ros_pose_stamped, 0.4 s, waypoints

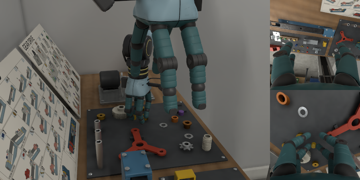R 402 -210 892, 0 0 -100, 64 77 0, 20, tips 18 -18 131, 19 18 131, -19 9 132, -19 -19 134. L 489 164 1156, 0 0 -100, 0 -100 0, 112, tips 19 66 131, 19 -66 131, -19 -66 131, -19 66 131. Base. Camera 627 473 1286, -28 -88 -39, -95 31 -2
right_pose: {position: {x: 0.4019, y: -0.2099, z: 0.8919}, orientation: {x: 0.342, y: 0.940, z: -0.001, w: 0.002}}
right_gripper: {position: 0.0199}
right_thumb: {thumb_x: 0.0185, thumb_y: -0.0181, thumb_z: 0.1314}
right_index: {index_x: 0.0186, index_y: 0.0179, index_z: 0.1311}
right_middle: {middle_x: -0.0186, middle_y: 0.0093, middle_z: 0.1315}
right_ring: {ring_x: -0.0186, ring_y: -0.0189, ring_z: 0.1336}
left_pose: {position: {x: 0.4895, y: 0.1637, z: 1.1556}, orientation: {x: 1.000, y: 0.000, z: -0.001, w: 0.000}}
left_gripper: {position: 0.1117}
left_thumb: {thumb_x: 0.0186, thumb_y: 0.0661, thumb_z: 0.1310}
left_index: {index_x: 0.0186, index_y: -0.0661, index_z: 0.1310}
left_middle: {middle_x: -0.0186, middle_y: -0.0661, middle_z: 0.1310}
left_ring: {ring_x: -0.0186, ring_y: 0.0662, ring_z: 0.1310}
base: {forward: 0.0000, left: 0.0000, turn_left: 0.000}

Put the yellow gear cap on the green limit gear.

right_pose: {position: {x: 0.3786, y: -0.2842, z: 0.9398}, orientation: {x: 0.453, y: 0.891, z: 0.002, w: -0.001}}
right_index: {index_x: 0.0186, index_y: 0.0180, index_z: 0.1319}
right_middle: {middle_x: -0.0186, middle_y: 0.0076, middle_z: 0.1303}
right_ring: {ring_x: -0.0186, ring_y: -0.0164, ring_z: 0.1330}
left_pose: {position: {x: 0.4887, y: 0.1634, z: 1.1560}, orientation: {x: 1.000, y: 0.000, z: 0.000, w: 0.000}}
base: {forward: 0.0001, left: 0.0000, turn_left: 0.000}
